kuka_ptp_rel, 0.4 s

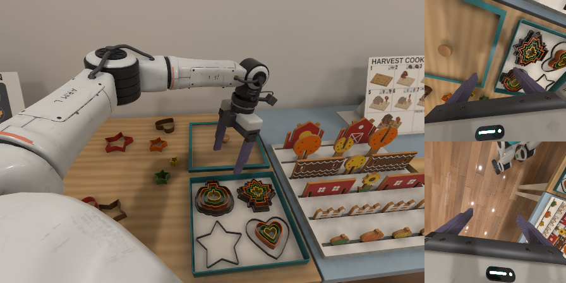R joints 155 78 -118 118 -61 115 -102, 300 -369 324, 0 0 -100, 56 83 0, 128. L joints 91 40 -100 70 -85 94 9, 515 317 76, -21 8 -98, -35 -94 0, 105. Torso joints 398. Base. Head 40 40. Camera 135 55 527, 58 49 -64, 65 -76 0

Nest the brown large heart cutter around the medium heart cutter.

R: PTP_REL {A1 -0.04, A2 0.02, A3 -0.03, A4 0.10, A5 -0.03, A6 -0.08, A7 0.05}
L: PTP_REL {A1 -0.30, A2 16.08, A3 1.75, A4 1.83, A5 -3.25, A6 -10.49, A7 8.42}
